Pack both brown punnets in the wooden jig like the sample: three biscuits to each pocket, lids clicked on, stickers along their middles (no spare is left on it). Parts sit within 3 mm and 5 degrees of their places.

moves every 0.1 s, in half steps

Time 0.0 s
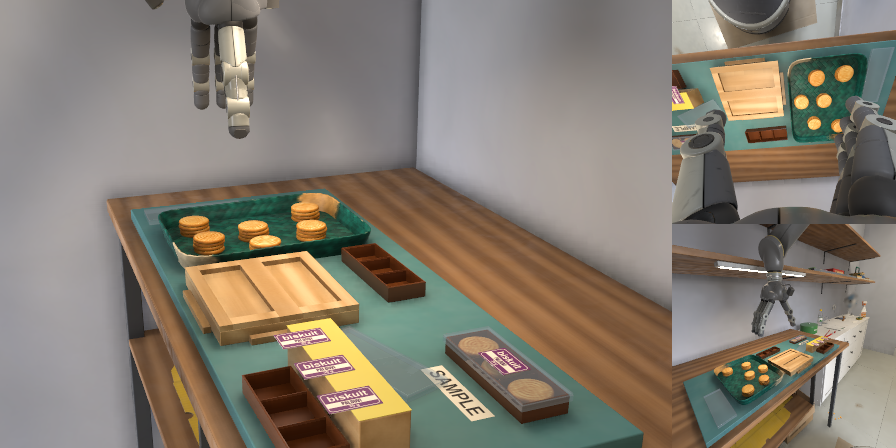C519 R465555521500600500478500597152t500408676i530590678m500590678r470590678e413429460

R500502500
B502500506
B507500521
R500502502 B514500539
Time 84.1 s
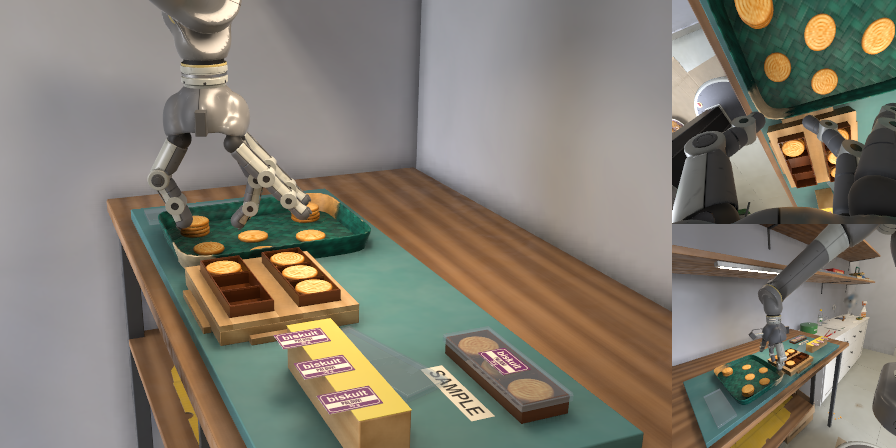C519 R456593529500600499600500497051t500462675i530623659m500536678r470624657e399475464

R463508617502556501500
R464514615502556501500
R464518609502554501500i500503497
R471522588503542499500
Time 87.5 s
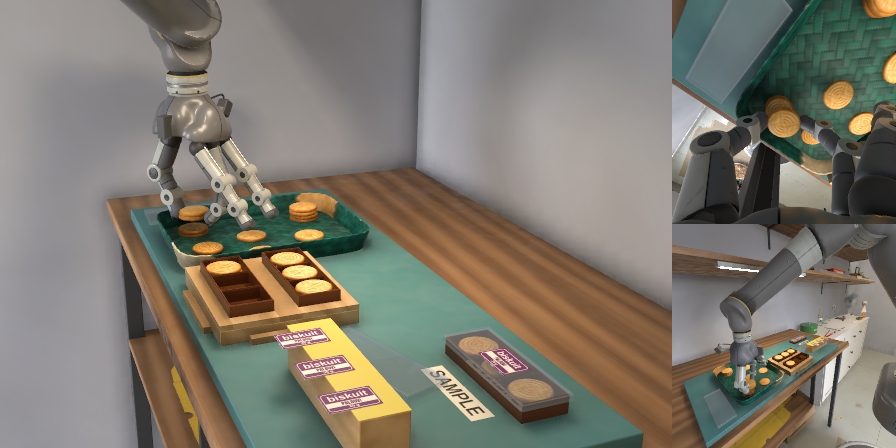C519 R446602558500600500587500451040t500467676i530617663m500530678r470618663e400485485

R529458412500466500500i500494504r500494505
R537470394500458500500i500494504r500493505
R537480389499456502500i500494504r500496503
R536490387499456502500i500494504r500499500
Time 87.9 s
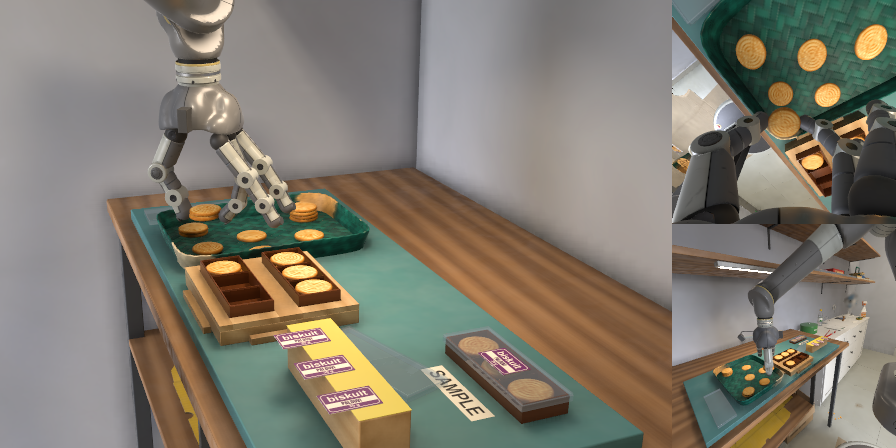C519 R454594533500600501599500483039t500468676i530610668m500530678r470610669e399477469

R538494386500456500500r500499500
R538498386498456499500
R537502387498456499500i500498501r500496502
R536506391497458501500
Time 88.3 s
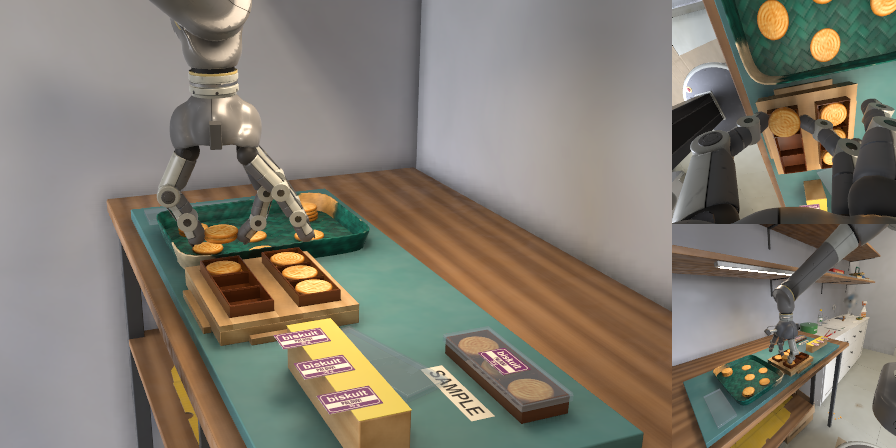C519 R463593508500600501599500517039t500468676i530606671m500530678r470607670e398473457

R533510398497462501500
R525514426500470500500
R514516454500480500500
R507510479
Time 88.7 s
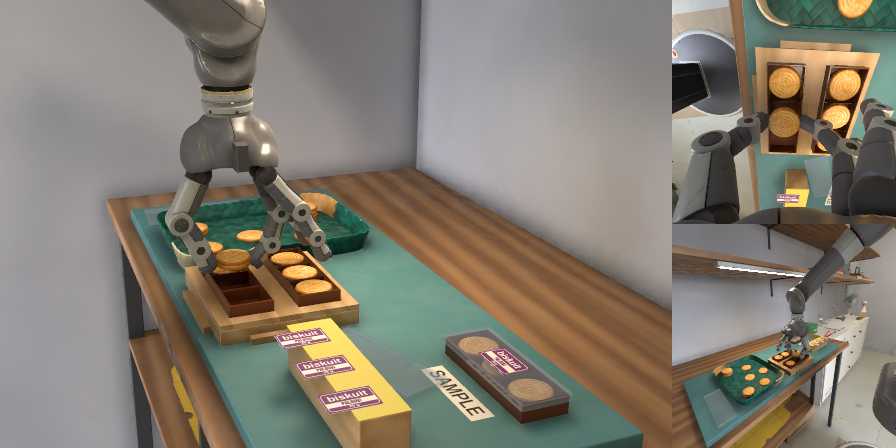C519 R468596494499600501593500536038t500468676i530605671m500530678r470606670e398472452

hold
R500502500498500499500
hold
hold
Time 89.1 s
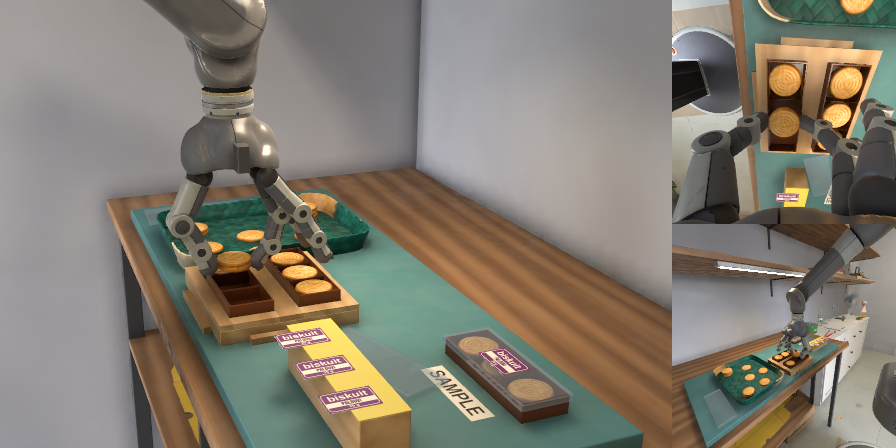C519 R468596494500600500593500536038t500468676i530606671m500530678r470606670e398472452

R500512500498500499500
R500520500
R499516502498500499500
hold
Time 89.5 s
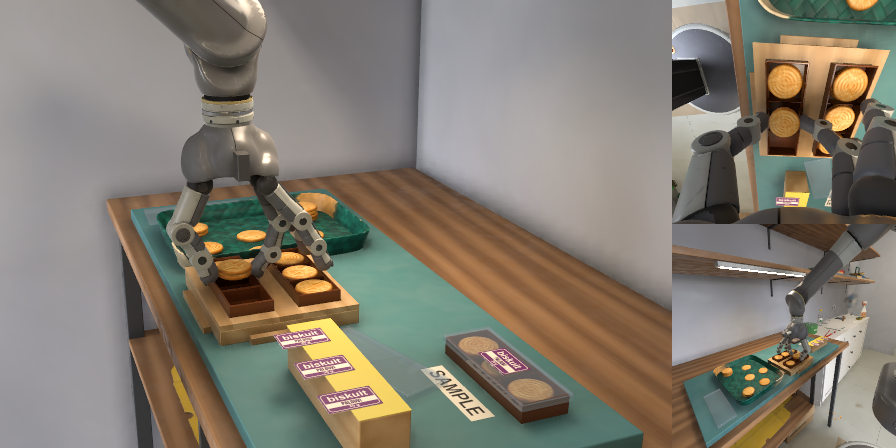C519 R468599494500600499593500536038t500468676i530606671m500529678r470606670e399472453

R500502500
hold
hold
Rt500502499m500497499
Rt500499500m500500501
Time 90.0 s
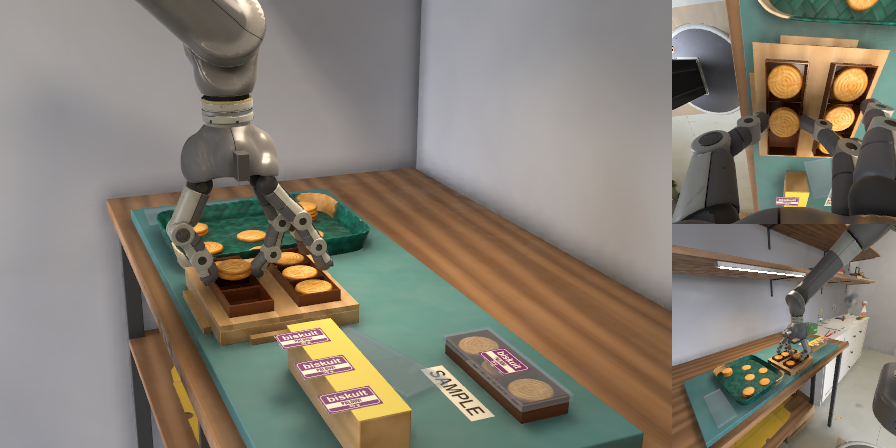C519 R468599494500600499593500536038t500468676i530606671m500529678r470606670e399472453

Rt500498500m500502500
Rt500497500m500503500
Rt500496500m500504499
Rt500495500i500505497m500505500r500505497
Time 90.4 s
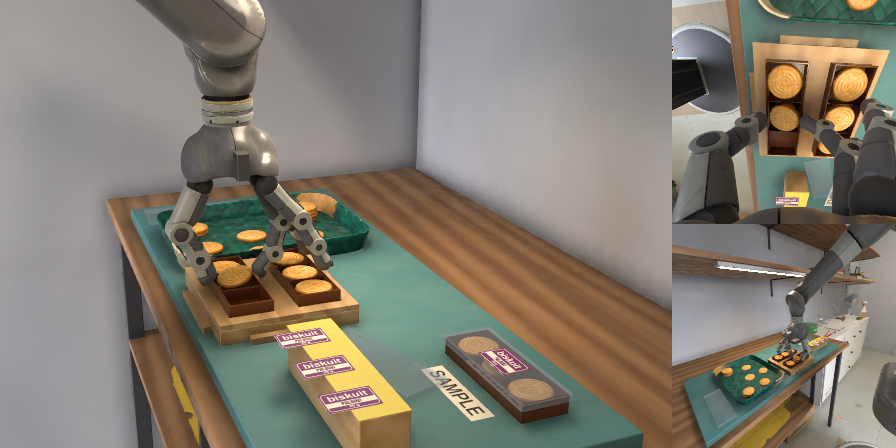C519 R468599494500600499593500536045t500465676i530606671m500533678r470606670e399472453

Ri500512492r500512492
Ri500514490r500513491
Ri500512491r500512491
Ri500508493r500508494
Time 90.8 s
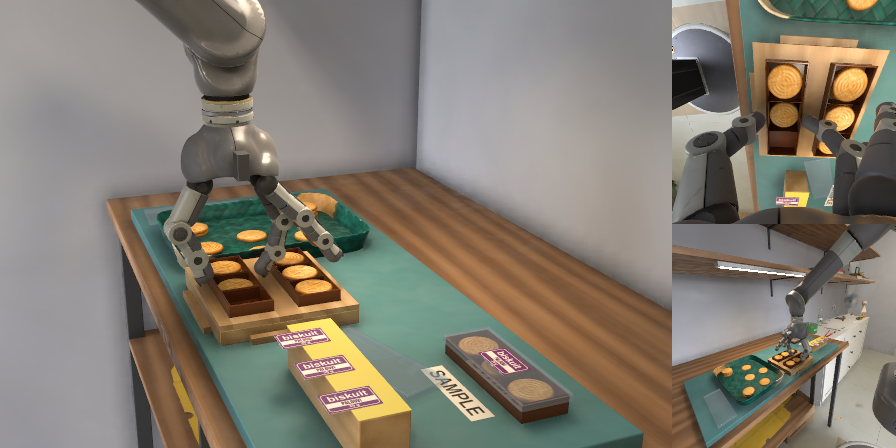C519 R468599494500600499593500536051t500462676i530621660m500536678r470621660e399472453

R501494503i500505496r500505496
R505480509r500502498
R512476532
R522482563r500503497
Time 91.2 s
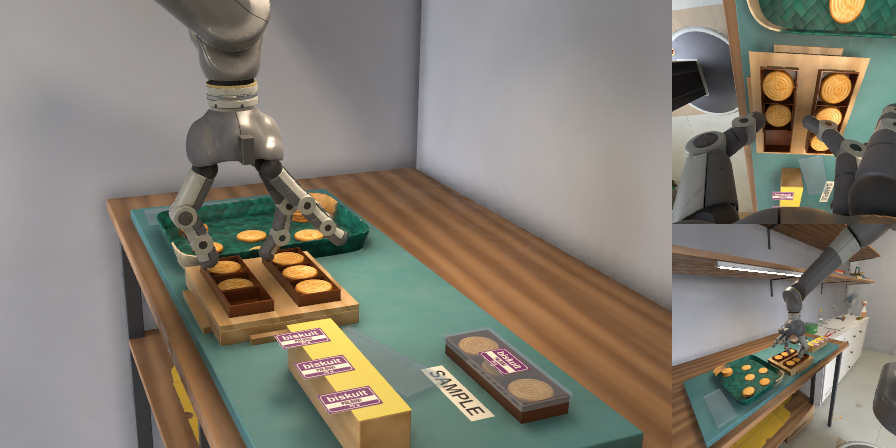C519 R470594499500600499593500536051t500462676i530625657m500536678r470621661e399472453

R532492589r500503497
R540500601
R542504607
R541506608502500501500r500503497
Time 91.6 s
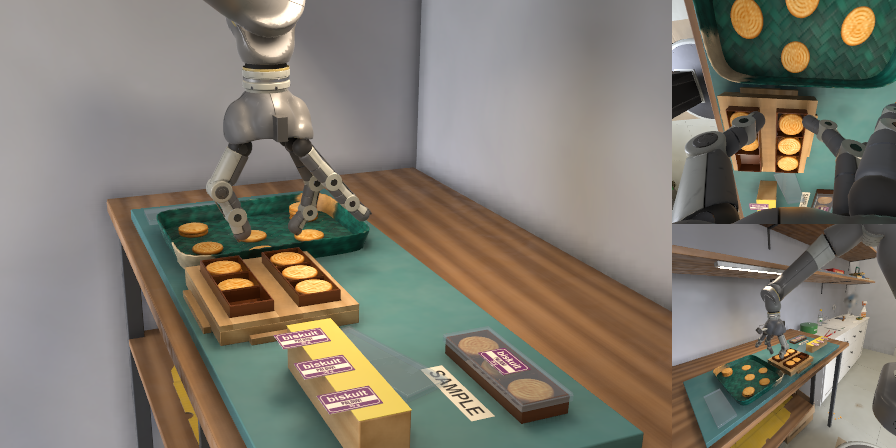C519 R478594521500600499593501536051t500462676i530624657m500536678r470620661e409479465

R540510610
R541512608r500503497
R541516604r500503497
R539520599503502499500r500503497
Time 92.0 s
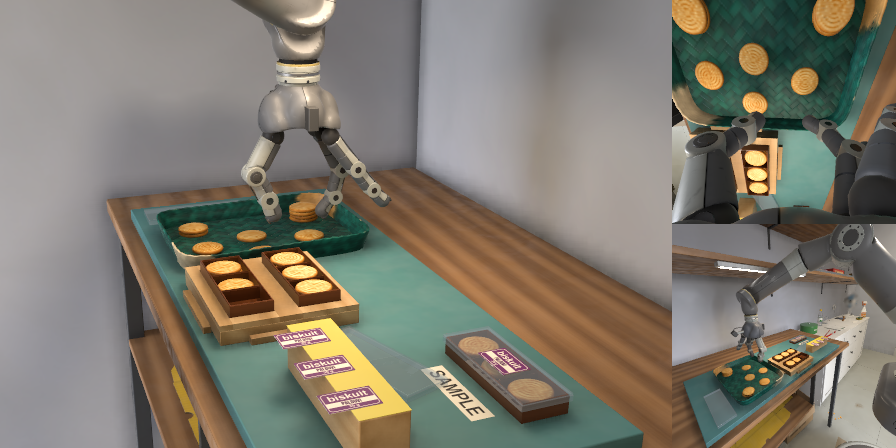C519 R487596545499600499593502536051t500462676i530624657m500536678r470618663e420492479

R532524580r500507494
R520524553
R510518526r500508493
R505508509r500503497
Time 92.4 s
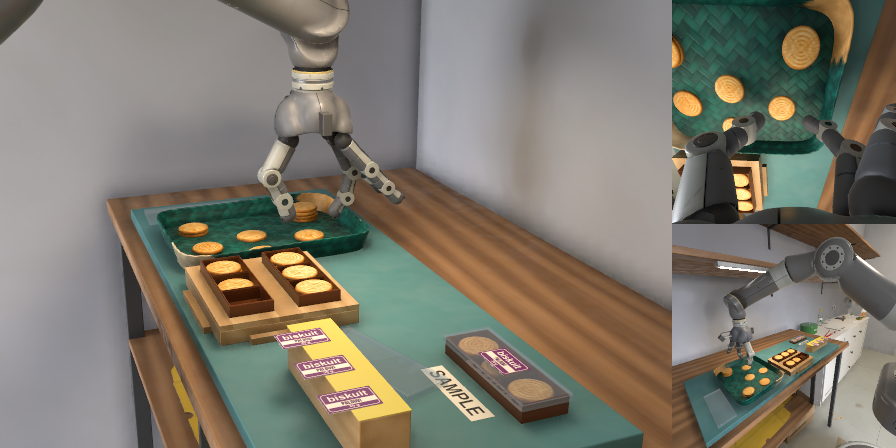C519 R490600556499600499593501535051t500462676i530624657m500536678r470624658e425502488

hold
hold
R501502498
hold
hold
